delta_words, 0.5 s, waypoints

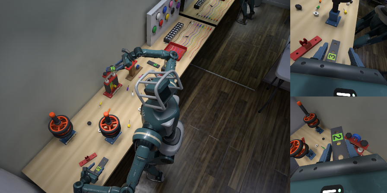R -232 1142 1117, -81 55 -20, -25 -1 97, 44. L -348 1427 425, 35 53 77, 91 -1 -41, 66. Base. Camera 1521, -1 81 59, 100 1 0

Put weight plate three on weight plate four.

R right 1 up 1 tipaway 0 close 10 L left 8 down 6 away 17 cw 5 B500500500
